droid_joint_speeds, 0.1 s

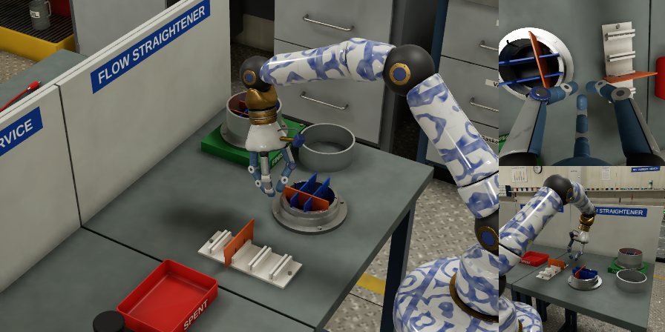R joints 20 43 25 72 -5 83 -49, 552 3 101, -27 20 -94, 62 78 -1, 15, tips 0 -15 146, 14 8 146, -13 8 147. Torso joints 522. Base. Camera -150 1244 1185, 42 -69 -58, -85 -52 0

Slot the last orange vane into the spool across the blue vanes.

[-0.03, -0.28, -0.12, 0.44, 0.39, -0.53, 0.96, 0.89, 0.000, 0.000, 0.000, 0.000, 0.000, 0.000, 0.000, 0.000, 0.000, 0.000, 0.000, 0.000, 0.00]
